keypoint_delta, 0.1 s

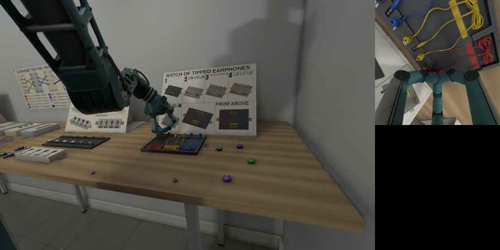R -124 226 651, 5 99 16, -98 8 -20, 0, tips 0 -8 136, 7 4 137, -7 4 136. Base. Camera 255, -3 30 95, 100 10 0

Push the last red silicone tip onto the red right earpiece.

R484488482507503486485503481t500493501i506504500m495503500 B500500500
